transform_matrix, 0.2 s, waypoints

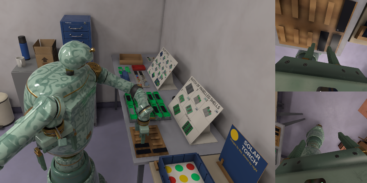R 238 -364 317, 1 1 -100, -43 -90 -1, 110. L 455 71 65, 0 1 -100, 39 -92 -1, 40. Base. Camera 600 -789 895, -19 84 -51, 97 25 6
right matrix: 0.903 -0.430 0.013 0.238 -0.430 -0.903 0.006 -0.364 0.010 -0.011 -1.000 0.317; gripper: 0.110
left matrix: 0.919 0.395 0.002 0.455 0.395 -0.919 0.013 0.071 0.007 -0.011 -1.000 0.065; gripper: 0.040
base: 0.000 0.000 0.000

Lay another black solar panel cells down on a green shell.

right matrix: 0.903 -0.430 0.014 0.238 -0.430 -0.903 0.006 -0.364 0.010 -0.012 -1.000 0.317
left matrix: 0.914 0.406 0.005 0.454 0.406 -0.914 0.005 0.068 0.006 -0.002 -1.000 0.059
